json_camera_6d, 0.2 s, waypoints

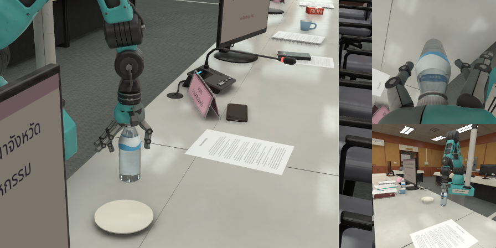R -149 57 1261, -5 92 38, -95 8 -30, 79, tips 0 -48 122, 19 84 110, 0 46 123, -19 82 112. Camera 650, 5 -92 -39
{"arm": {"position": [-0.149, 0.057, 1.261], "rotation": [0.307, 0.378, -0.873, -0.950, 0.076, -0.302], "gripper": 0.079, "thumb": [0.000, -0.048, 0.122], "index": [0.019, 0.084, 0.110], "middle": [0.000, 0.046, 0.123], "ring": [-0.019, 0.082, 0.112]}}

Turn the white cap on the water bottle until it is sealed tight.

{"arm": {"position": [-0.152, 0.073, 1.266], "rotation": [0.257, 0.381, -0.888, -0.965, 0.047, -0.259], "gripper": 0.080, "thumb": [0.000, -0.048, 0.122], "index": [0.019, 0.087, 0.108], "middle": [0.000, 0.047, 0.123], "ring": [-0.019, 0.086, 0.108]}}
